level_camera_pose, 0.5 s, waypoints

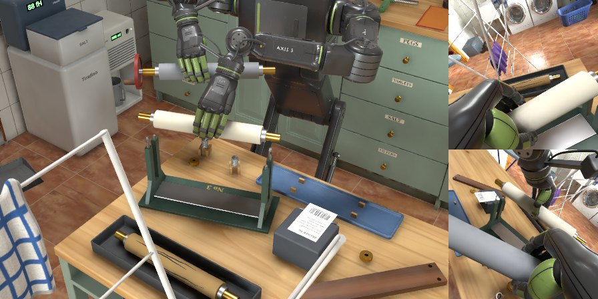R -52 734 1354, 25 97 0, 1 0 -100, 30, tips 15 24 124, 21 70 125, 5 68 125, -12 67 121, -27 72 109. L -53 764 1141, -22 97 6, 30 1 95, 36, tips 16 -22 124, 21 -73 125, 3 -72 125, -12 -71 122, -28 -73 110. Base. Camera 1011, 0 59 81, 100 0 0
R487683588525597500501500400030t500500500i500500500m500500500r500500500l500500500 L487691535478597506530501595036t500500500i500500500m500500500r500500500l500500500 B500500500

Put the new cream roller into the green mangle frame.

R487683588524597500501500400015t502531490i500481494m500493498r500495499l500499500 L486696535478597506530501595021t499460484i499524492m501511496r500506498l502502499
